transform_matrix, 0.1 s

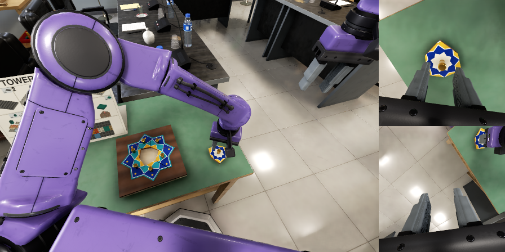R 480 -246 331, 0 0 -100, 0 100 0, 40. L 411 -58 62, 0 0 -100, 8 100 0, 40. Base. Camera 122 13 574, 58 10 -81, 18 -98 0
right matrix: -1.000 -0.002 -0.001 0.480 -0.002 1.000 0.003 -0.246 0.001 0.003 -1.000 0.331; gripper: 0.040
left matrix: -0.997 0.081 -0.003 0.411 0.081 0.997 -0.002 -0.058 0.003 -0.002 -1.000 0.062; gripper: 0.040
base: 0.000 0.000 0.000

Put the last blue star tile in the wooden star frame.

left matrix: -0.997 0.080 -0.002 0.411 0.080 0.997 -0.003 -0.057 0.002 -0.003 -1.000 0.056
base: 0.000 0.000 -0.001
